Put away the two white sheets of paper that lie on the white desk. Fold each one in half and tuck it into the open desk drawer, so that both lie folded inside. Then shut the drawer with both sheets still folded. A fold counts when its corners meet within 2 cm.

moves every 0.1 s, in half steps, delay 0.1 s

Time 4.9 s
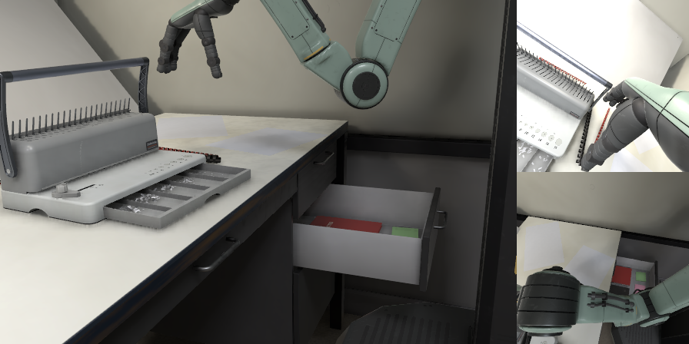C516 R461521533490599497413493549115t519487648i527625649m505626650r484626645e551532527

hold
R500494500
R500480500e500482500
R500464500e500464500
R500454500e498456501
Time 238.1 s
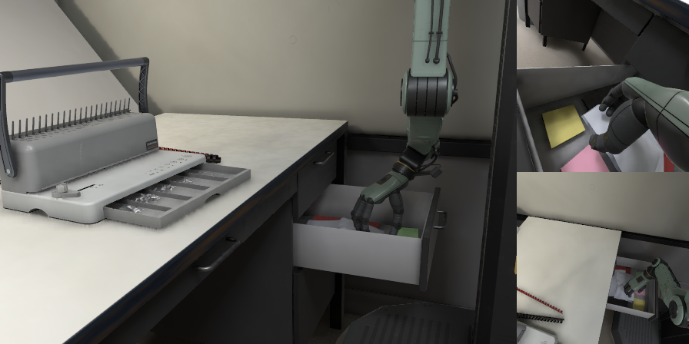C516 R575638573498600493401497486053t519520649i527592650m505592650r484593646e584536517

R496534499511502501500
R498528501506500500500
R500524500
R498516501
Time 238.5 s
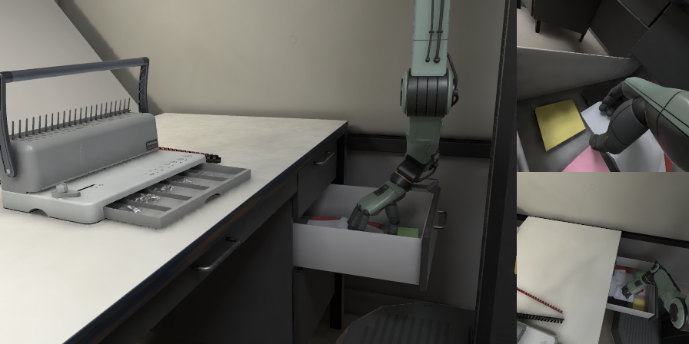C516 R574645573498600500401498487053t519520649i527592650m505592650r484593646e584536518

R494510502
R494504502
R496502501m500501500
Ri500501500
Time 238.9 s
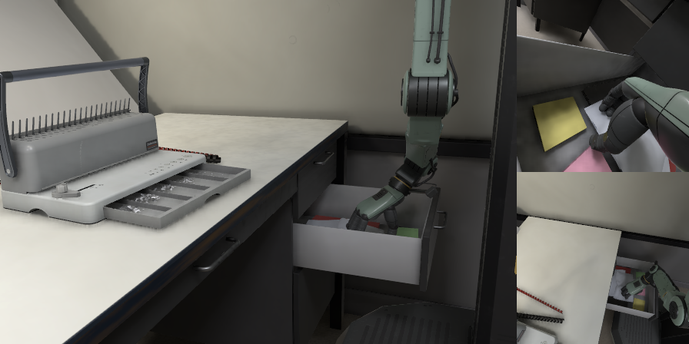C516 R573647573498600500401498487052t519520649i527592650m505591650r484593646e584536519

Rm500502500
hold
R502502499
R506502500499494498500i500502501m500502501
R510502499499488498500
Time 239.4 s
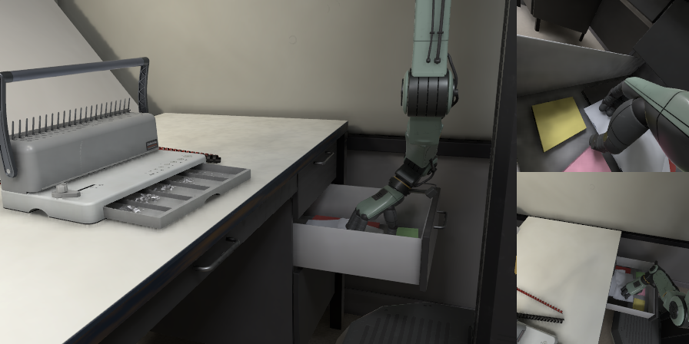C516 R573647574498600500401498485054t519520649i527593650m505593650r484593646e585536519

R516502497499484498500
R518502498497480499500i500499500
R518502498497478497500i500498500m501500500
R518502498495480497500i500497500
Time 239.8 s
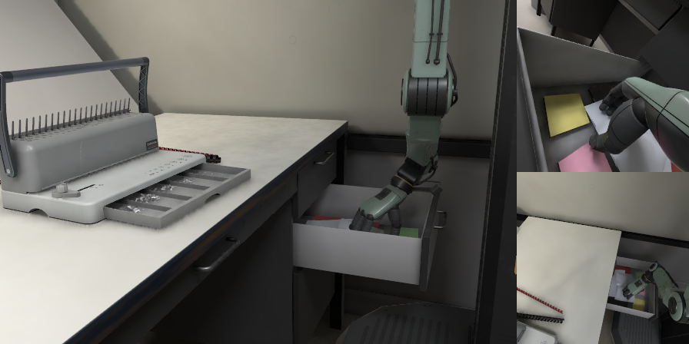C516 R577647573498600499404498471055t519520649i527595650m505594650r484593646e586537524

R513502500488488496500m501499500
R505500503482494491500
R501500504478496490500
R501500504478498490500
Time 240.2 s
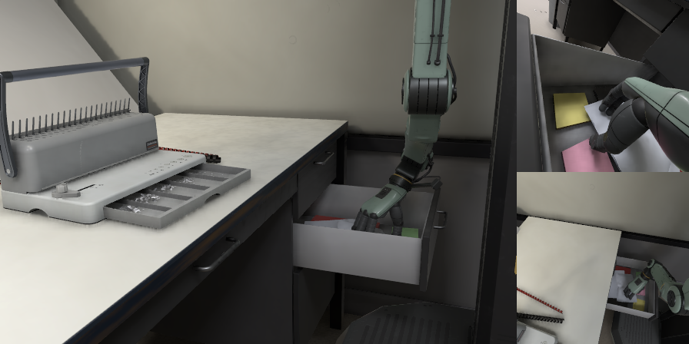C516 R579646573502599487406498465054t519520649i527592650m506593650r484593645e588537531

R507500502482496491500m500499501
R513500496485496492500
R515500495488496496500i500501499
R515500495490496495500m499499500
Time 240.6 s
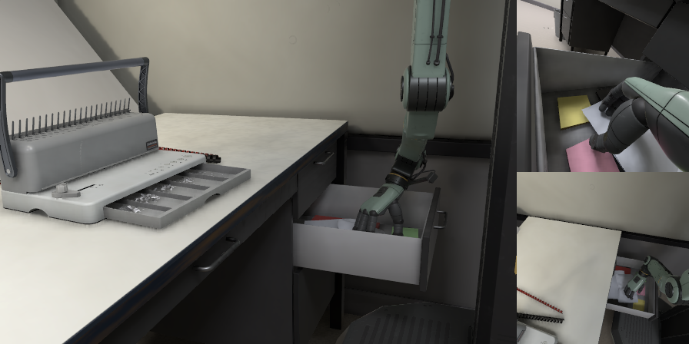C516 R581646573507597477407497463053t519520649i527592650m506593651r484593645e590537538

R510502497494496496500
Rm500500499
hold
hold
hold
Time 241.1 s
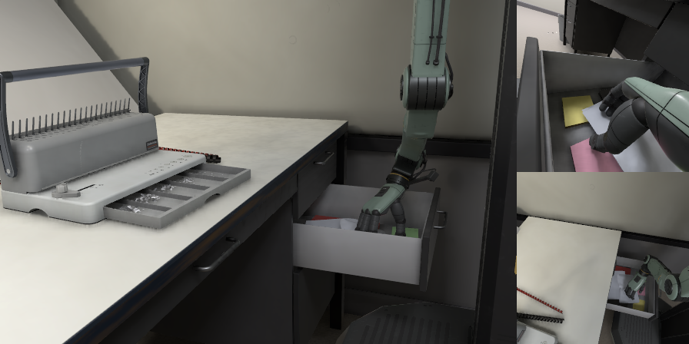C516 R582646572508596475408498462054t519520649i527593649m505593650r484594645e590536540

Rr501499500
R501494497496500495500
R497476499495500491500
R495462497492502488500
R496458487489504485500r499500500
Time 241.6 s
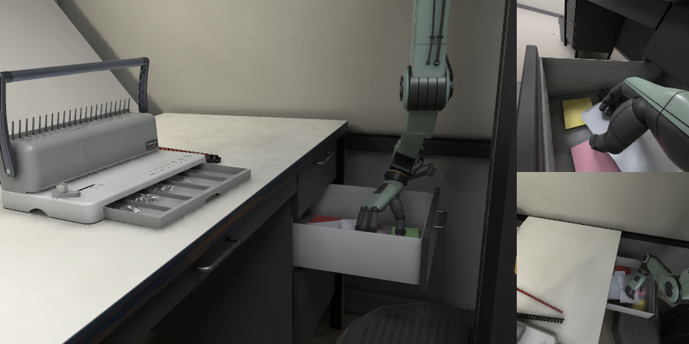C516 R582641572513595471407501462054t519520649i527593649m505593650r484593645e589537536

R498464473486506483500
R498478456482510483500
R498496456482510483500
R496518470487506487500
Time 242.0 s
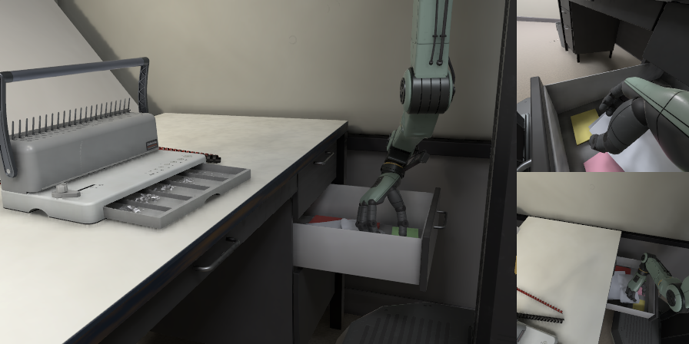C516 R582636563523588459406509467054t519520649i527593649m505593650r483593645e588537530

R498532486493504492500
R499530496
R499522498
R500518500
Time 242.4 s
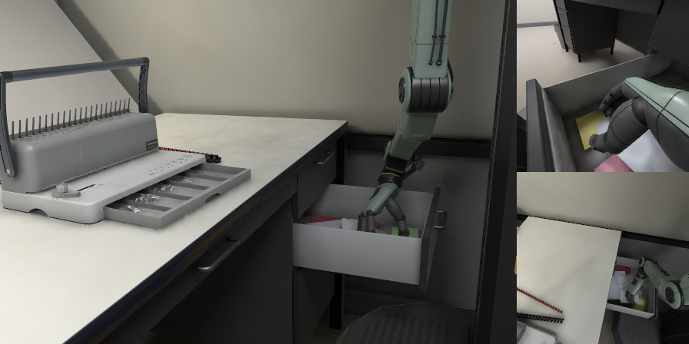C516 R581642561526586456406512468054t519520649i527593649m505593650r483593645e588537534

R501516502
R500516500
R500512500
R500506500
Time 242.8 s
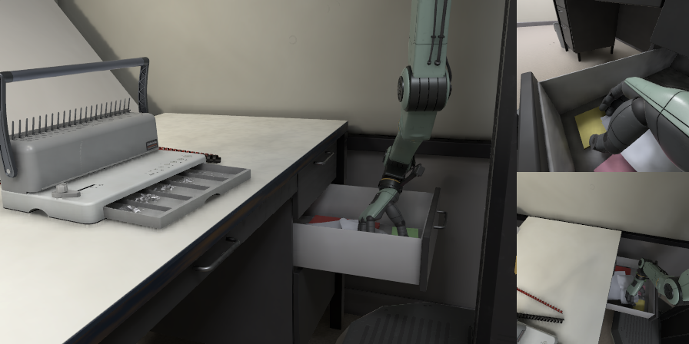C516 R581645561525586456406512468054t519520649i527593649m505593650r484592645e588537538

hold
Rr500502501
R500502500499500498500
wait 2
R502484499500500500500r499502500
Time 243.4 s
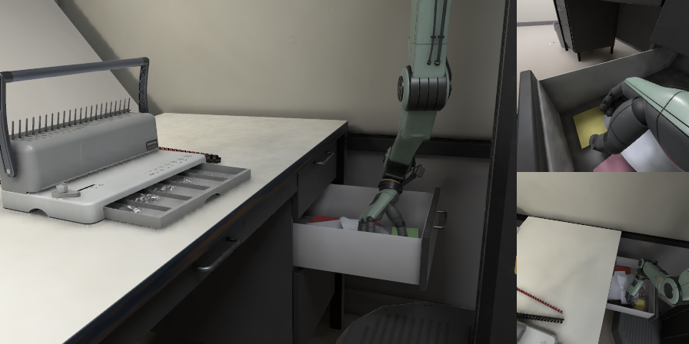C516 R581645562525586456406511468054t519520649i527593649m505593650r485592645e588537538

R502466499501500502500
R500456500503500503500
R500454500503500503500r500499500
R501456510502500508500
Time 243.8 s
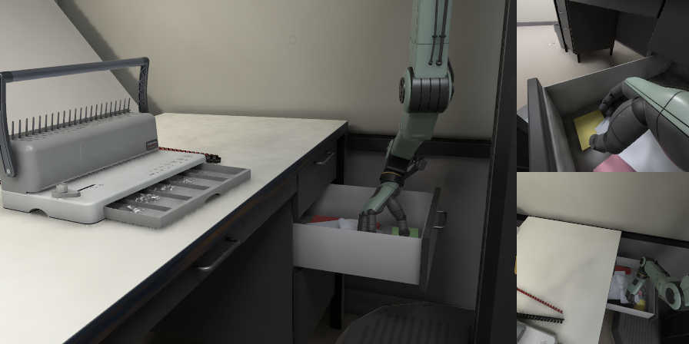C516 R581638562523588458406510469054t519520649i527593649m505593650r484594646e588537529

R501462523506502513500
R497472543510504518500
R496480558512506523500
R496484566515506527500
